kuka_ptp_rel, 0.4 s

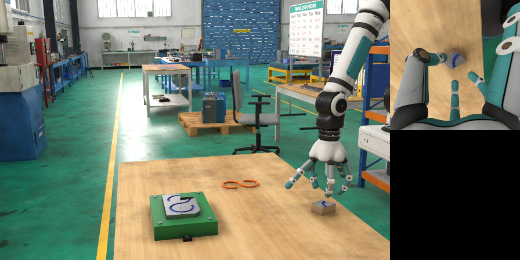R joints -18 9 141 0 28 -93, 381 109 76, 3 1 -100, -36 93 0, 60, tips 0 -38 146, 113 -36 129, 22 31 146, -22 31 147, -112 -37 129. Torso joints 669. Base. Camera 933 1227 520, -14 -97 -21, -99 15 -2

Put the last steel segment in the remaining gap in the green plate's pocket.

PTP_REL {A1 -0.08, A2 7.61, A3 -2.07, A4 -0.67, A5 -3.80, A6 0.64}
GRIP(59.6)
SET_thumb({thumb_x 0.0, thumb_y -3.0, thumb_z 1.7})
SET_index({index_x 2.5, index_y -0.3, index_z -2.5})
SET_middle({middle_x 2.1, middle_y 2.8, middle_z 1.7})
SET_ring({ring_x -2.3, ring_y 2.9, ring_z 0.6})
SET_little({little_x -1.0, little_y 0.0, little_z -0.9})
